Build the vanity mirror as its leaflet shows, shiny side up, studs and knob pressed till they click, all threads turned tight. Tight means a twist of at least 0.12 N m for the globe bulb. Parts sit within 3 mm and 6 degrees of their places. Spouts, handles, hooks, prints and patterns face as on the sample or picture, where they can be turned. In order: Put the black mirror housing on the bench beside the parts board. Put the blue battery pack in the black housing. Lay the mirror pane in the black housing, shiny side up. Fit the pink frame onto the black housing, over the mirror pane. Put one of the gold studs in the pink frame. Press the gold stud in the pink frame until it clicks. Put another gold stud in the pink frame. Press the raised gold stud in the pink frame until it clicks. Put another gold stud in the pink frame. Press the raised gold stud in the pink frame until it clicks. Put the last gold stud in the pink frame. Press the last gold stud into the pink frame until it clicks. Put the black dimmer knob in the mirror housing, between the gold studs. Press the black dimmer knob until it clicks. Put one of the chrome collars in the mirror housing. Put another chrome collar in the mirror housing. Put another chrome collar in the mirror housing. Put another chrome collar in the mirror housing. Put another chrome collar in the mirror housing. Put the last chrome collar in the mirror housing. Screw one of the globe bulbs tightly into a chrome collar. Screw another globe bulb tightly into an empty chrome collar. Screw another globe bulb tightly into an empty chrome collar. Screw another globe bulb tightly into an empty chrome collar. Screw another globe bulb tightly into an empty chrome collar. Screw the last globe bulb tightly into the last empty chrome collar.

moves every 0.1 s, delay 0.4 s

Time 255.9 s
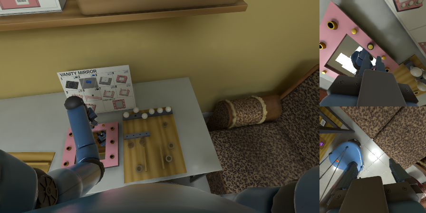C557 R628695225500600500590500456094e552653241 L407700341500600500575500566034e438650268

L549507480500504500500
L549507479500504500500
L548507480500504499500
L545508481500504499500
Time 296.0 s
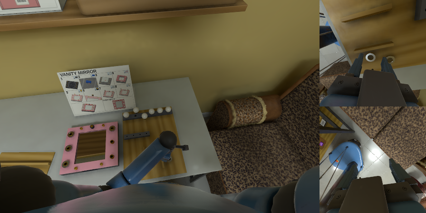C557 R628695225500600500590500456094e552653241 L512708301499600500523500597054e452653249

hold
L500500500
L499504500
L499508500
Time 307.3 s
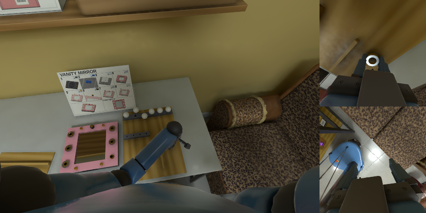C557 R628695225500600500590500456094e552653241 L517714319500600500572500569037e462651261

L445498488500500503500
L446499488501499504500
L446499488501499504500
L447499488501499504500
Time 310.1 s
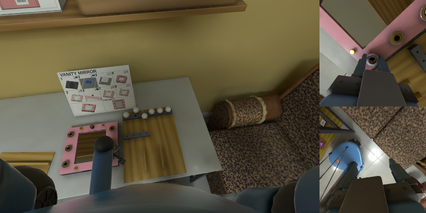C557 R628695225500600500590500456094e552653241 L434709301485599505570507572037e450649218

L501504499497500491500
L501502499498500494500
hold
hold
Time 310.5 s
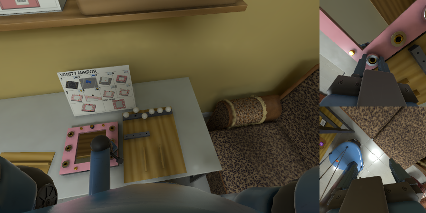C557 R628695225500600500590500456094e552653241 L434710301495600502569502572037e452650221

L501500500500500500514
hold
hold
hold
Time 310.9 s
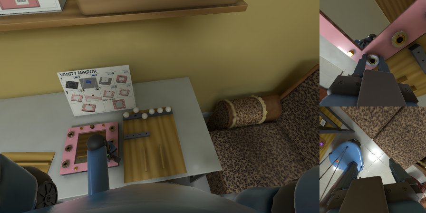C557 R628695225500600500590500456094e552653241 L434711300500600500569500572037e453650222

hold
hold
hold
hold
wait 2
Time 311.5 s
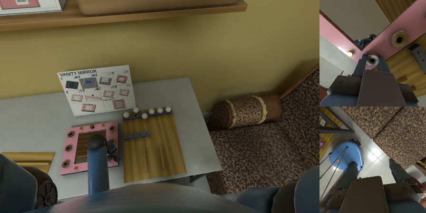C557 R628695225500600500590500456094e552653241 L434711301500600500569500572037e453650223

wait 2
L500493500
L500485500500500500503
L502477505500501500500
L505472513500502500500
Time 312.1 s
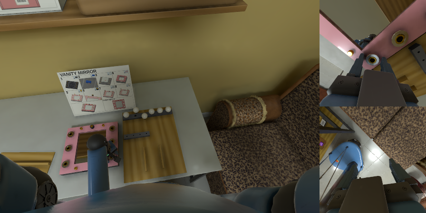C557 R628695225500600500590500456094e552653241 L434711301500600500569500572051e453650223

L510480528500504500500
L515492541500506500500
L517498547499506500500
L517498548499506500500
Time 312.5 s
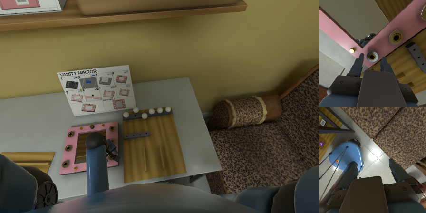C557 R628695225500600500590500456094e552653241 L434705301500600500570500572054e452651224

L518498547500506500500
L518498546501507500500
L517498546501507499500
L517497547500506499500
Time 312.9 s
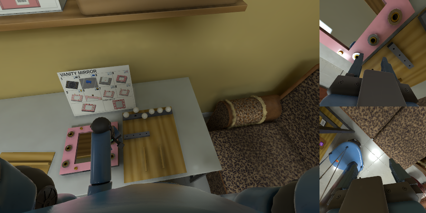C557 R628695225500600500590500456094e552653241 L441699320500600499576501565054e447654244

L518498547500506500500
L518498548501506500500
L517498547501507500500
L517498546501507500500
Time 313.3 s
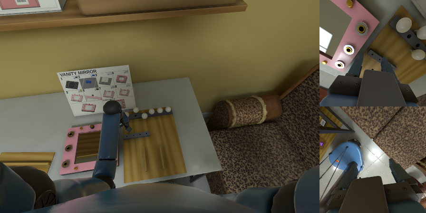C557 R628695225500600500590500456094e552653241 L449699341500600500582500557054e448651265

L516499543501506500500
L513500537500505499500
L509505523
L504509511501501500500
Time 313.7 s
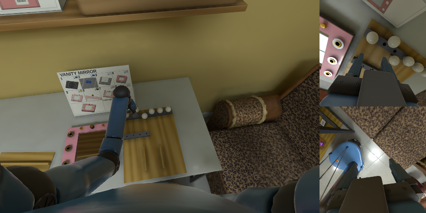C557 R628695225500600500590500456094e552653241 L457698362499600500587501548054e451644285

L501507503
hold
hold
hold
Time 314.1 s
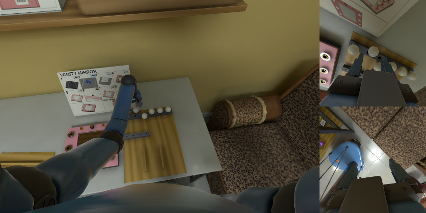C557 R628695225500600500590500456094e552653241 L462700375500600499590500543054e453638296

L498506500
L496512499
L497517499
L499521499
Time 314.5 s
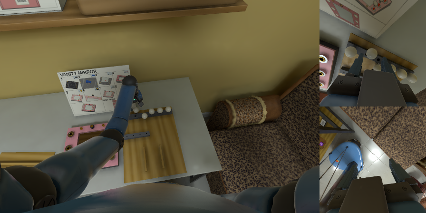C557 R628695225500600500590500456094e552653241 L462701376500600500590500543054e453638297

L500519500
L500514500
L500507500
hold
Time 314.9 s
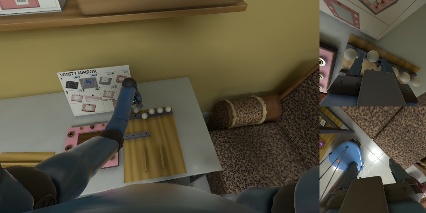C557 R628695225500600500590500456094e552653241 L461707376500600500590500543054e453637297

hold
L500500499500500500460
L500500499500500500460
L500500500500500500460
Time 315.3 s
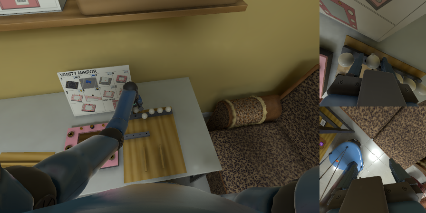C557 R628695225500600500590500456094e552653241 L461712376500600500590500543054e453637298

hold
L500500500500500500460
hold
L500498500
L500493500
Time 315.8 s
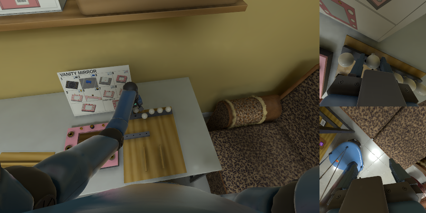C557 R628695225500600500590500456094e552653241 L461712376500600500590500543040e453637298

L500485500
L499473500500499500500
L497466500500497500500
L490474502500491500500
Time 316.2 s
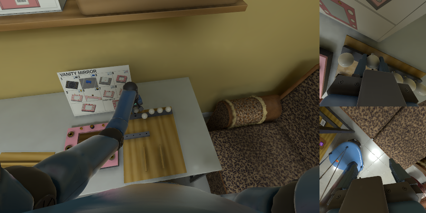C557 R628695225500600500590500456094e552653241 L461712376500600500590500543035e453637297

L484487504499485500500
L481495506499483500500
L480498506500482500500
L480500504500482500500
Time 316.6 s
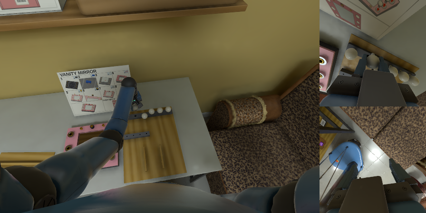C557 R628695225500600500590500456094e552653241 L460701376500600501589500545035e452638296

L480499503500482500500
L480498503501482500500
L480499503501482500500
L479499502500482500500
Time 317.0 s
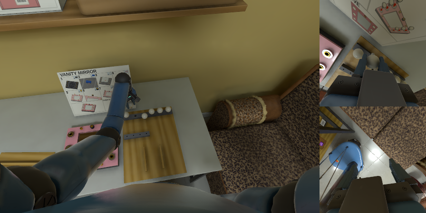C557 R628695225500600500590500456094e552653241 L453698378500600500575500566035e449637298

L478499501500482500500
L478499500500482501500
L478499499500482501500
L478499498500482500500
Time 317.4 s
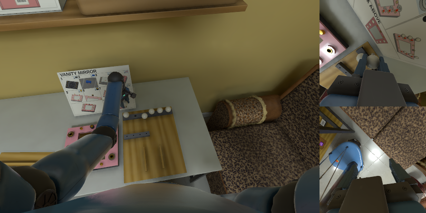C557 R628695225500600500590500456094e552653241 L444697379500600500554499584035e446636299

L478499497500482500500
L477499496500482500500
L477499496500482500500
L477499495500482500500
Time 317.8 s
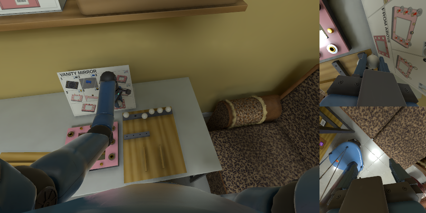C557 R628695225500600500590500456094e552653241 L434697379500600500529500596035e442636299

L477499494500482500500
L477499493500482500500
L478499492500483500500
L478499492500483500500
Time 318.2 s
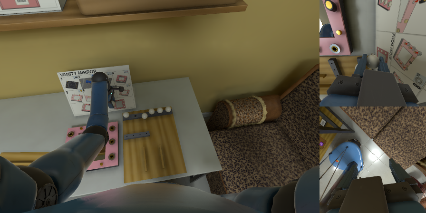C557 R628695225500600500590500456094e552653241 L423697378500600500498500600035e437636299

L477499492500482500500
L477499491500482501500
L478499489500482501500
L478499488500482500500
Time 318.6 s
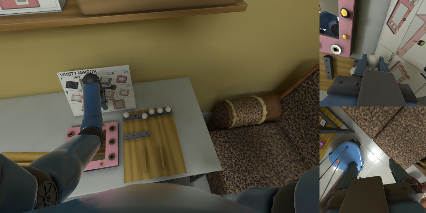C557 R628695225500600500590500456094e552653241 L414696375500600500474500596035e434636297

L478499488499482500500
L479499487499482500500
L480499487500482500500
L480499486500482500500
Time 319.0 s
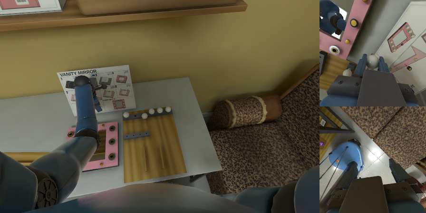C557 R628695225500600500590500456094e552653241 L402696370500600500445499584035e429637294

L480499485500482500500
L481499485500482500500
L482499484500482500500
L482499483500482501500
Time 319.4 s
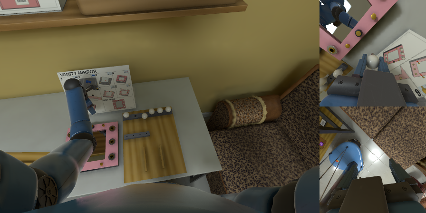C557 R628695225500600500590500456094e552653241 L393696364500600500424500565035e426638291

L483499483500482501500
L483499483500482500500
L484500482500482500500
L485499481500482500500
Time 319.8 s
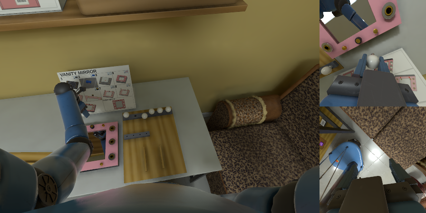C557 R628695225500600500590500456094e552653241 L386695358500600500410500545035e424639288

L486499481499482500500
L487499481499482500500
L488499481500483500500
L488499480500483500500
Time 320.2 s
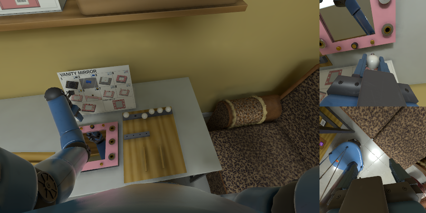C557 R628695225500600500590500456094e552653241 L377695350500600500401500514035e422642282

L489499480500482500500
L489500482500483500500
L491502484500486500500
L494507490500491500500
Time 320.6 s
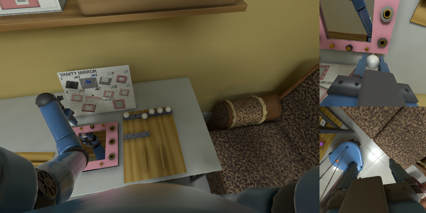C557 R628695225500600500590500456094e552653241 L371695341500600500401500487035e421643278

L497512495499495500500
L499509498
L500503500500500501500
hold
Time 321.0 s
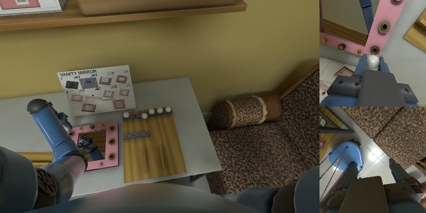C557 R628695225500600500590500456094e552653241 L367696334500600500407500464035e421645275

hold
L500502501
L500505502
L499506502501500499500
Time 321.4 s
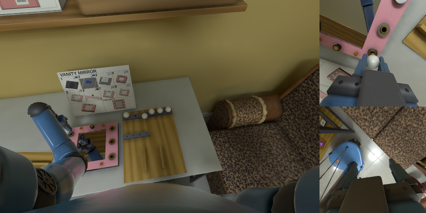C557 R628695225500600500590500456094e552653241 L367699333500600500408500462035e421645274

L499506501
L500506500500500500500
L501505500
L500504500
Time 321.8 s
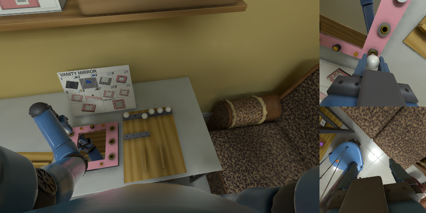C557 R628695225500600500590500456094e552653241 L367700333500600500408500462035e420645275

L500501500
hold
hold
L500502500500500500504
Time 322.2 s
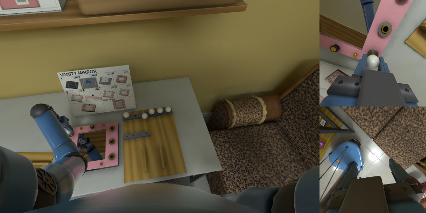C557 R628695225500600500590500456094e552653241 L366703334500600500408500462035e420645275

L500505500500502500500
L500504500500512500500
L500502501500525500500
L500502501500539500500
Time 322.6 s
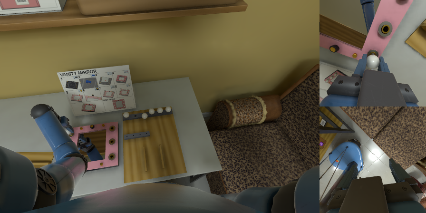C557 R628695225500600500590500456094e552653241 L367703333500600500408500462035e421645274

L500502501501549500500
L500502501501553500500
L500502501500553500500
L500502501500553500500
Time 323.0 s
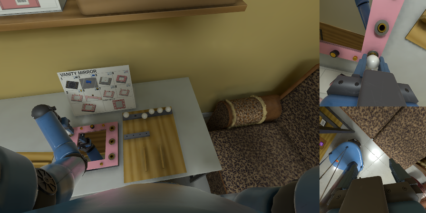C557 R628695225500600500590500456094e552653242 L366704334500600500402500480035e420644275

L500502501500554500500
L500502501500554500500
L500502501500554500500
L500502501500554500500
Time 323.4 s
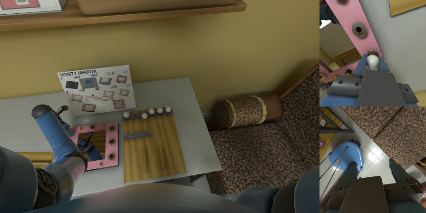C557 R628695225500600500590500456094e552653242 L366704334500600500415500553035e420644275

L500502501500554499500
L500502501500554499500
L500502501500554500500
L500502501500553500500
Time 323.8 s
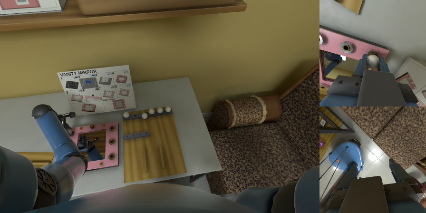C557 R628695225500600500590500456094e552653242 L366704334500600500491500600035e420645275

L500502501500554500500
L500502501500554500500
L500502501500554500500
L500502501500554500500
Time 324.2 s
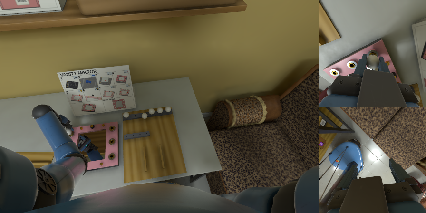C557 R628695225500600500590500456094e552653242 L366704333500600500566501575035e421645275

L500502501500554500500
L500502501500554500500
L500502501500553500500
L500502501500554500500
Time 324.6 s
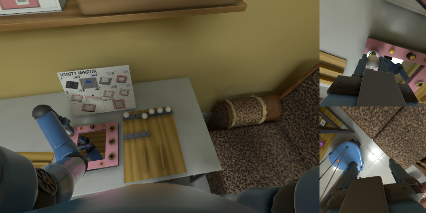C557 R628695225500600500590500456094e552653242 L366704333499600500600501504035e421645275

L500502501500554500500
L500502501500554500500
L500502501500554500500
L500502501500554500500
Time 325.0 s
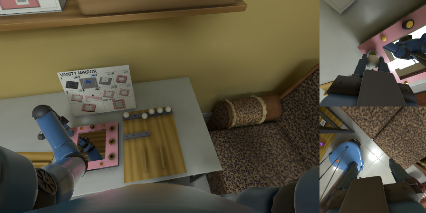C557 R628695225500600500590500456094e552653242 L366704333499600500572500431035e421645275

L500502501500552500512
L500502501500543500500
L500502501500532500500
L500502501500519500500
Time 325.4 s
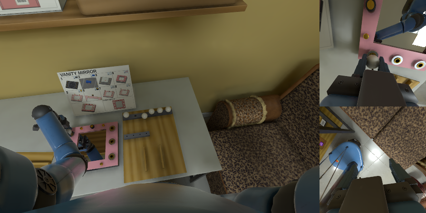C557 R628695225500600500590500456094e552653242 L366704333500600500499500400035e421645275

hold
L500500500
hold
hold
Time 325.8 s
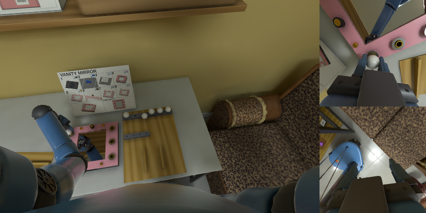C557 R628695225500600500590500456094e552653241 L366705334500600500444500417047e420645275

hold
hold
L500500500500488500500
L500500500500475500500
